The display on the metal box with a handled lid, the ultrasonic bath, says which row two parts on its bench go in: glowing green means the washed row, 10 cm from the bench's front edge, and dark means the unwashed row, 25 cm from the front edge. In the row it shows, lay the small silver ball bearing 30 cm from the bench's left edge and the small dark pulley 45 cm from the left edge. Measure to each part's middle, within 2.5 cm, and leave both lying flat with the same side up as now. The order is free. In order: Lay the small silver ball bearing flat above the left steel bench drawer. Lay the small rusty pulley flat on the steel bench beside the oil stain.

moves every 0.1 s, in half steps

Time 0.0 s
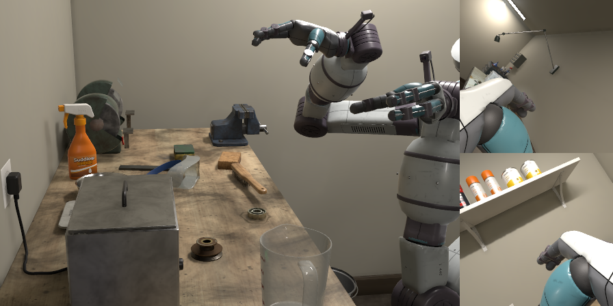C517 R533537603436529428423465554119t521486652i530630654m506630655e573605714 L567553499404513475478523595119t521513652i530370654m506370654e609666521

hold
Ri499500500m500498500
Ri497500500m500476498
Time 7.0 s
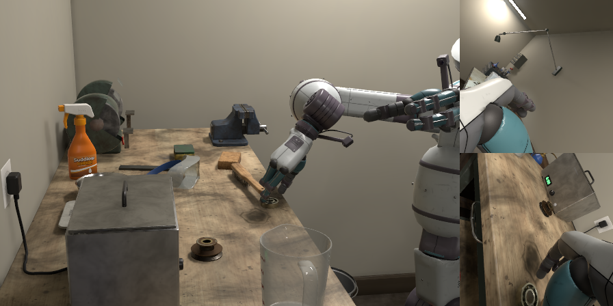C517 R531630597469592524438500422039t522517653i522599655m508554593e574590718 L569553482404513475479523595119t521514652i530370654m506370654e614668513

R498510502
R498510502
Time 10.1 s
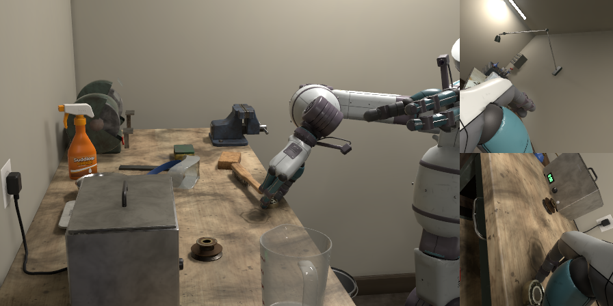C517 R530634597469592524438499422023t521529653i522590655m508554589e574594719 L569553482404513475479523595119t521514652i530370654m506370654e614668513

Rm500500496
Rm500500496
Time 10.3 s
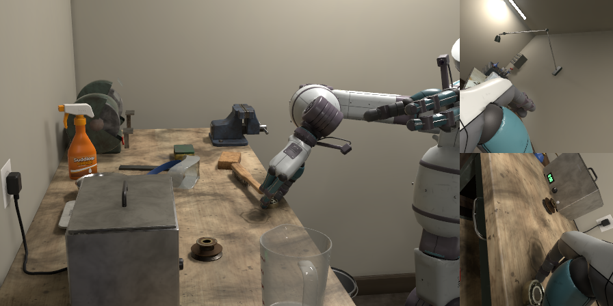C517 R530634597469592524438499422022t521529653i522590655m509554586e574594719 L569553482404513475479523595119t521514652i530370654m506370654e614668513

R500502502m500500496
R500496498
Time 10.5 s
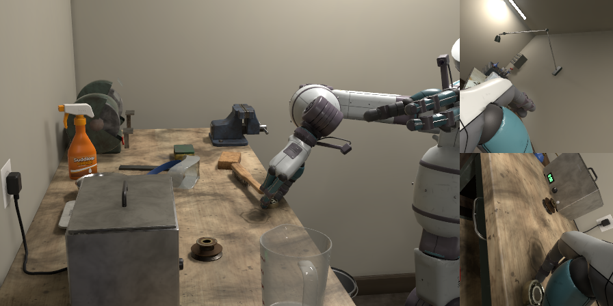C517 R530634598469592524438499422022t521529653i522590655m509554583e574594719 L569553482404513475479523595119t521514652i530370654m506370654e614668513

R503490490m500500496
R508486469
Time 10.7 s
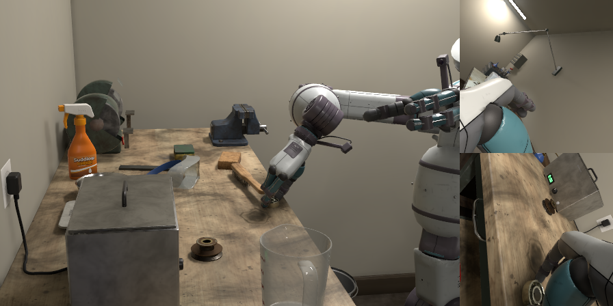C517 R531633596469592524438500422023t521529653i522590655m509554581e574593718 L569553482404513475479523595119t521514652i530370654m506370654e614668513

R513486447
R511482425500494500500i502485497m500502499e471482431
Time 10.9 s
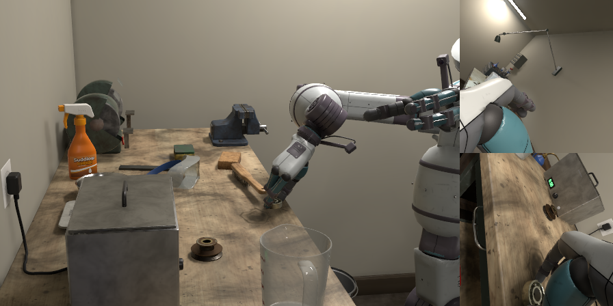C517 R532632589469592524438500421023t521529653i522590655m509554580e572593713 L569553482404513475478523595119t521514652i530370654m506370654e614668513

R505476410500488500500
R500478401500486500500
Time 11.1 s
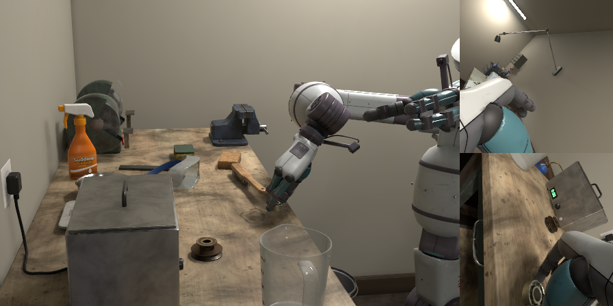C517 R533629582468592523441500419023t521529653i522590655m509555579e568590705 L569553482404513475478523595119t521514652i530370654m506370654e614668513

R498486399500484500500
R498492399500484500500e477494416
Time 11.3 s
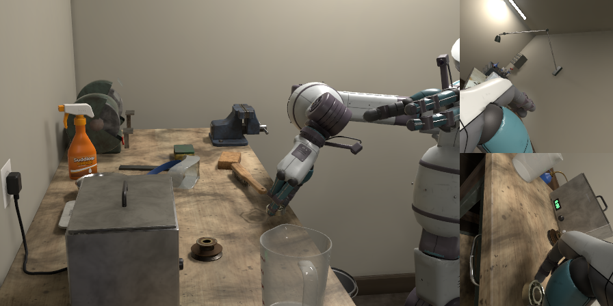C517 R532628568467592521447501415023t521529653i522590655m509556579e565590695 L569553482404513475478523595119t521514652i530370654m506370654e614668513

R498496399498484500500e481494417
R498498397498484500500e485496419
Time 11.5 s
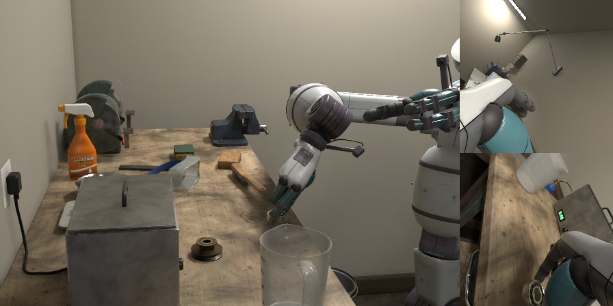C517 R532627557467592519452501412023t521529653i522590655m509556579e563589686 L569553482404513475478523595119t521514652i530370654m506370654e614668513

R496500398498484500500e488504413
R496498398498486500500e492500416
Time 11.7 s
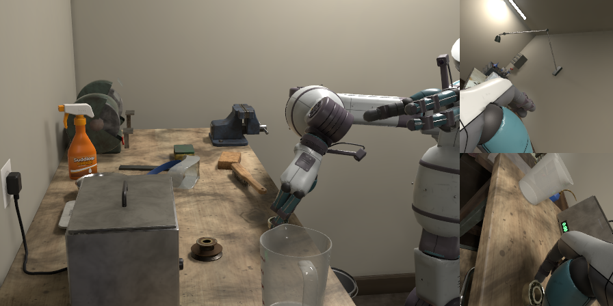C517 R532627546466593517457501410023t521529653i522590655m509556579e562589677 L569553482404513475478523595119t521514652i530370654m506370654e614667513

R496500398498486500500e494502412
R496498396498484502500e498502413
